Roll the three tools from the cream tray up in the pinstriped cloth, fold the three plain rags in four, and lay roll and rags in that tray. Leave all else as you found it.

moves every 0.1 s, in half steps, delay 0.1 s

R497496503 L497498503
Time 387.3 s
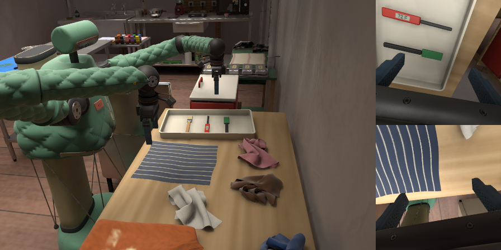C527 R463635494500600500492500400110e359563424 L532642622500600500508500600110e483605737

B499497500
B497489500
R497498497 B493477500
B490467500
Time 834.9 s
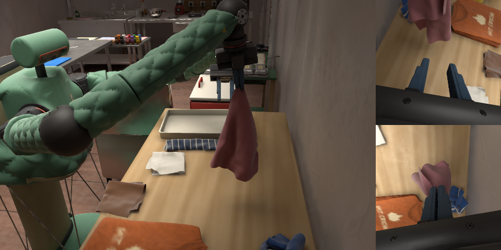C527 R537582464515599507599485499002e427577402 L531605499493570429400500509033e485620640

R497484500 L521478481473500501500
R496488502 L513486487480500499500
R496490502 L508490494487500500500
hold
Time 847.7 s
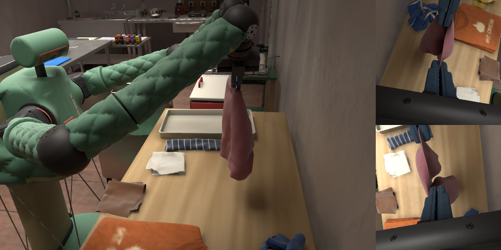C527 R534580464505590544600499492002e426586397 L535578485496581442400501508002e482592615

hold
hold
hold
hold
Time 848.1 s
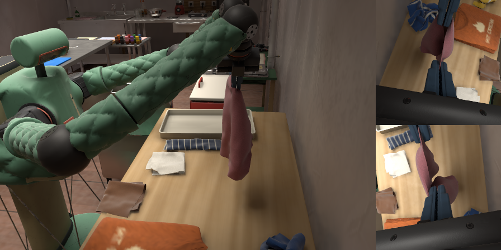C527 R534580464505590544600499492002e426586397 L535578485496581442400501508002e482592615

hold
hold
hold
hold
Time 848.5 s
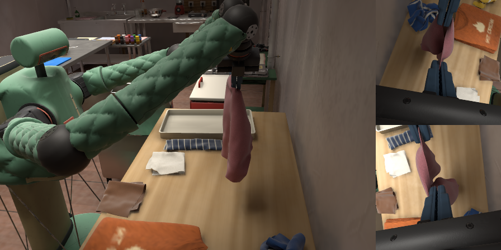C527 R534580464505590544600499492002e426586397 L535578485496581442400501508002e482592615

hold
hold
hold
hold
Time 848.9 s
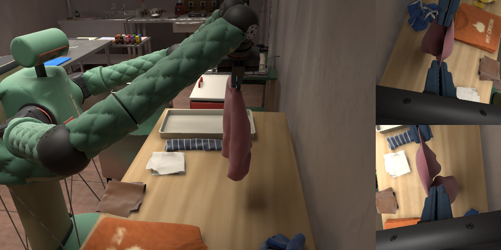C527 R534580464505590544600499492002e426586397 L535578485496581442400501508002e482592615

hold
hold
hold
hold
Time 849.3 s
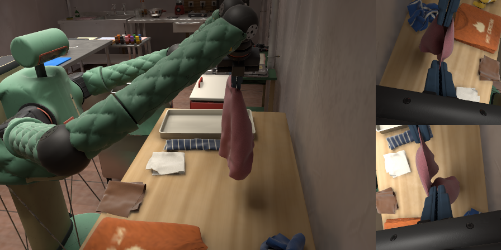C527 R534580464505590544600499492002e426586397 L535578485496581442400501508002e482592615

hold
hold
hold
hold
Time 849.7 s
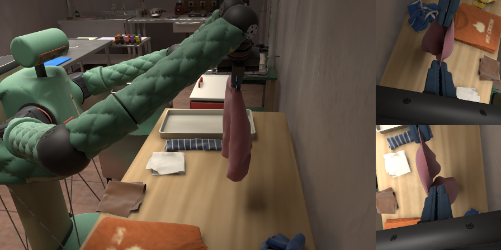C527 R534580464505590544600499492002e426586397 L535578485496581442400501508002e482592615

hold
hold
hold
hold
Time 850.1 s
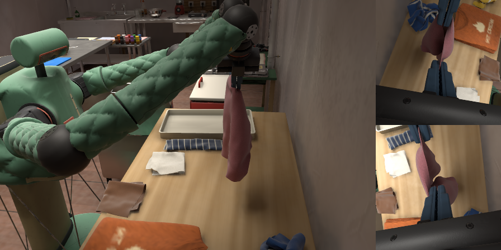C527 R534580464505590544600499492002e426586397 L535578485496581442400501508002e482592615

hold
hold
hold
hold
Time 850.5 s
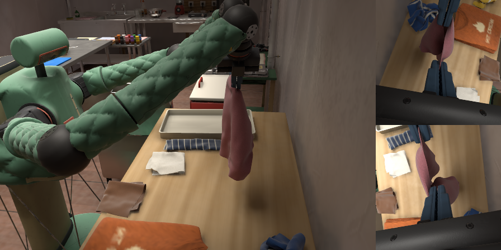C527 R534580464505590544600499492002e426586397 L535578485496581442400501508002e482592615

R499502504503500500500 L499494504502500501500
R499508507507500501510 L498494506504502501500
R501518506513500500509 L498494506511502499500
R503530503516500500520 L499492504517500498500
R504546493516498500500e499544486 L496490502518500500500
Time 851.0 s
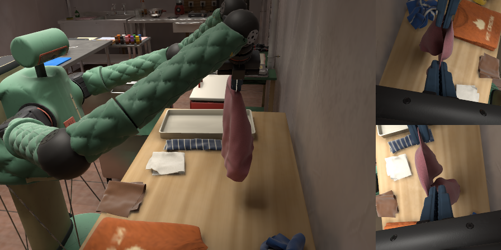C527 R535584465505586550600500491011e426592395 L535577485495585447400500509002e481588611

R503550484517496498508 L497494500517500498500
R503552471514496499500 L497492503514500499500
R502552463511494499503 L497494503513500497500
R503550459510494501500 L498494506510500498500
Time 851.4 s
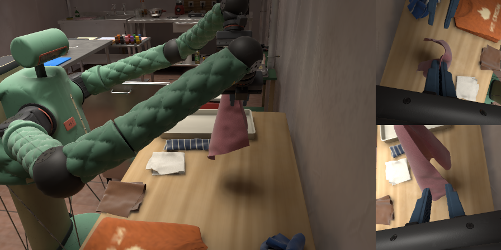C527 R536595460503580560600500494028e423601390 L535576485495590457400499509002e479583606

R504554454510494501500e502544491 L498494506511500499500
R505554460511492499500e502538494 L497494503511500499500
R505554465511492499500 L496496502510500498500
R508556475510494501500 L497494503508500499500
